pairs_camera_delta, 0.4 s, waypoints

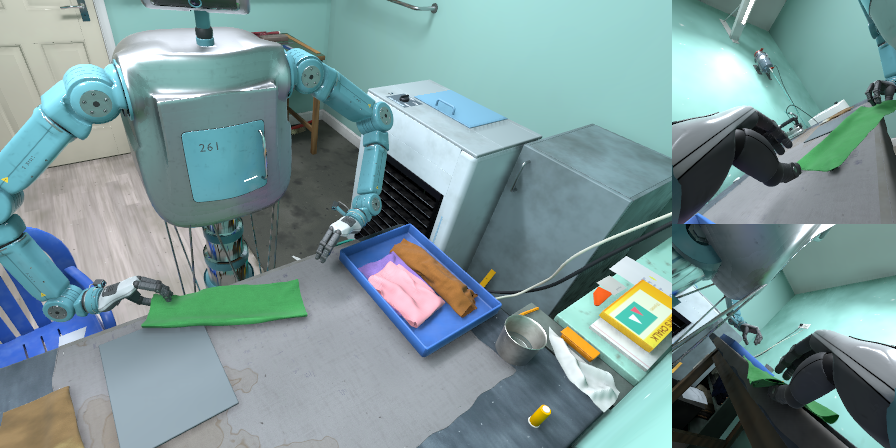R -436 190 969, 79 40 46, 60 -65 -46, 19, tips 15 30 124, 21 64 125, 4 64 125. L -37 88 1043, -52 85 -3, 15 13 98, 25, tips 15 -27 124, 21 -66 125, 4 -67 125. Base. Camera 814, 9 -77 -64

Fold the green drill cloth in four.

R: position x=-5 y=-1 z=+3 grip=-9 thumb thumb_x=+0 thumb_y=+5 thumb_z=+0 index index_x=-1 index_y=-4 index_z=+0 middle middle_x=+0 middle_y=-5 middle_z=+0 | L: grip=+1 thumb thumb_x=+0 thumb_y=+0 thumb_z=+0 index index_x=+0 index_y=-1 index_z=+0 middle middle_x=+0 middle_y=+0 middle_z=+0
